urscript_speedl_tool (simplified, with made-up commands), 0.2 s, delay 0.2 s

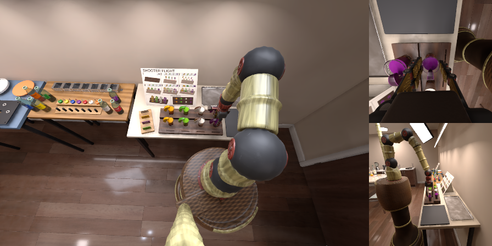R 238 938 472, 0 100 0, 0 0 -100, 48. Camera 1039, 0 90 44, 100 0 0

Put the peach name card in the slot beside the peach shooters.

speedl(in_tool([0.000, 0.000, 0.000, 0.00, 0.00, 0.00]), a=5)
rq_move(139)
